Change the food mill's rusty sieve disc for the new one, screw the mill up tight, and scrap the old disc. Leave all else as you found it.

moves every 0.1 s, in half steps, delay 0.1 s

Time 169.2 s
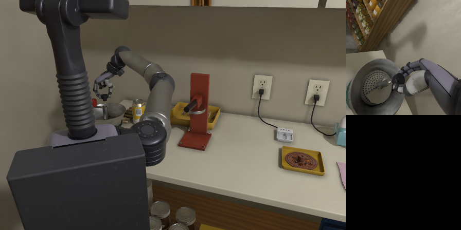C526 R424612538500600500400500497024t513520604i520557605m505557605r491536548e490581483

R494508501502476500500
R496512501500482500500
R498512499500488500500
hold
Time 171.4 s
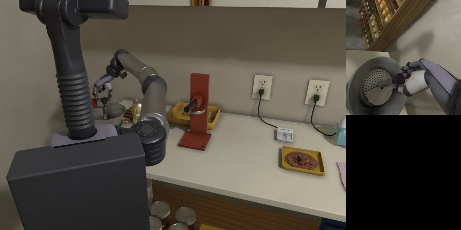C526 R423616538500600500402500479024t512520604i520556605m505557605r491537547e484584484

R497508497
hold
R499504496
hold
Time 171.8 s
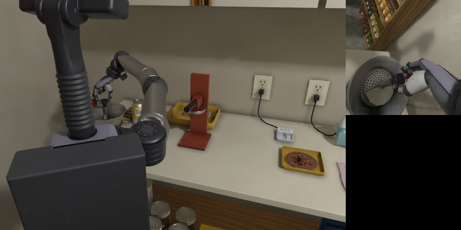C526 R423618538500600500402500479024t512520604i520556605m505557605r491537547e484585484

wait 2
R500498498500502500500t502519495i498490497m501491497
Ri498489497
R500498498500506500500t502520494
R500498498500512500500
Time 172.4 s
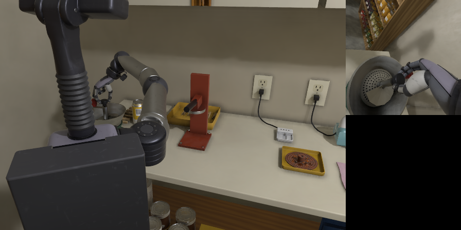C526 R423618538500600500402500480024t512520604i520556605m506557605r491537547e484585484

R501498498500524500500
R501498498500540500500
R500498498502568500500e571486488
R500500498500596500500
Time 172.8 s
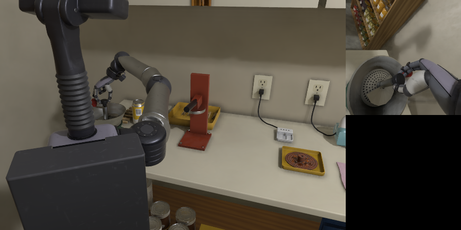C526 R423618538500600500400500490024t512520604i520557605m506558605r491537547e488584484

R500498498500620500500
R497498497500632502500e544412460
R497500495500638502500e491368449
R499500494500644502500e437344435
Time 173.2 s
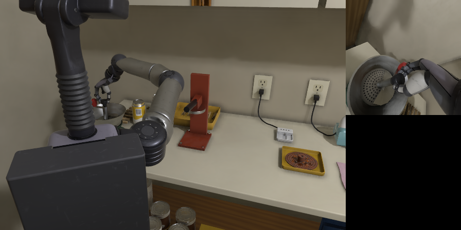C526 R423618538502600500408501538024t512520604i521557605m506558605r491537547e499577480

R501500496502648501500t505520494
R504500499502654500500
R504498499504656499500
R504498499504658499500t508519495m499489496
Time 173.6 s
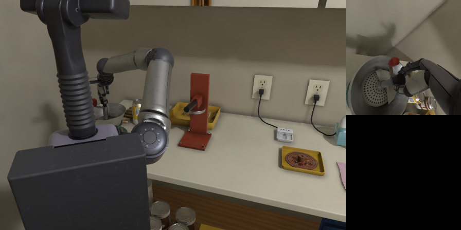C526 R423618538500600498471502596024t510521604i520556605m506558605r491537547e487555471

R501498498503658497500e353520487
R500498498503658497500
R497498497501648498500t502521494m500492497
R497498497501632498500
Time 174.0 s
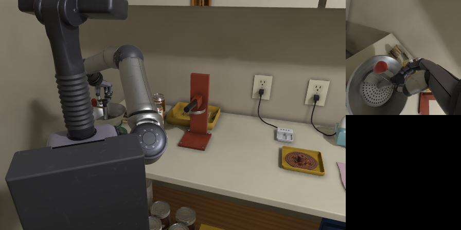C526 R423618539500600499554501584024t515519604i520556605m505556605r491537547e464555467

R497500495502596500500
R497500495500556500500
hold
hold
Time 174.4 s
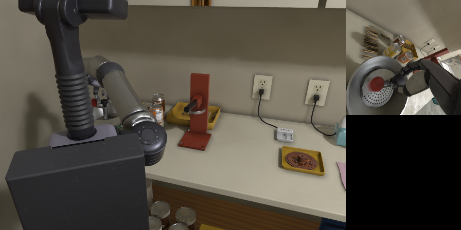C526 R423618539500600500592500539024t513519604i520556605m506557605r491537547e450569470

hold
hold
R497498497t502519495i498491498m499493498
R497498497500496500500t501509498i499496499m500497499
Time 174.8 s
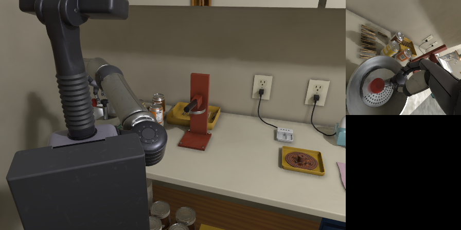C526 R423618538500600499593500536024t513520604i520556605m506557605r491537547e449570470

R497498497500486500500t500499500i500500499m501500500
R497498497502472500500t500498500i500501500m501501500
R500498498502440500500t500497500i500502500m500502500e549432488
R500498498500406500500t500496500i500503500m500503500
